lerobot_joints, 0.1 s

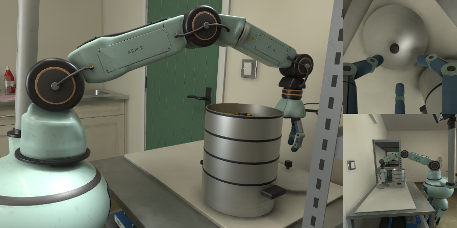R joints 14 56 50 1 70 154, 646 -162 142, -1 0 -100, -98 -20 1, 67, tips 0 -41 147, 36 21 147, -36 21 147. Torso joints 306. Base. Camera -121 -662 394, 53 83 -19, 85 -53 3
{"j1.pos": 14.0, "j2.pos": 55.7, "j3.pos": 50.0, "j4.pos": 1.5, "j5.pos": 69.5, "j6.pos": 153.8, "grip.pos": 47, "thumb_x.pos": 0.0, "thumb_y.pos": -41.2, "thumb_z.pos": 146.8, "index_x.pos": 35.8, "index_y.pos": 21.0, "index_z.pos": 146.6, "middle_x.pos": -36.2, "middle_y.pos": 21.0, "middle_z.pos": 146.9, "t1.pos": 306.4, "forward.pos": 0.0, "left.pos": 0.0, "turn_left.pos": 0.0}

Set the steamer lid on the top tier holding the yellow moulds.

{"j1.pos": 13.9, "j2.pos": 61.4, "j3.pos": 43.3, "j4.pos": 1.3, "j5.pos": 69.8, "j6.pos": 153.7, "grip.pos": 47, "thumb_x.pos": 0.0, "thumb_y.pos": -41.8, "thumb_z.pos": 146.9, "index_x.pos": 36.2, "index_y.pos": 21.3, "index_z.pos": 146.6, "middle_x.pos": -36.2, "middle_y.pos": 21.1, "middle_z.pos": 146.9, "t1.pos": 306.4, "forward.pos": -0.1, "left.pos": 0.1, "turn_left.pos": 0.0}
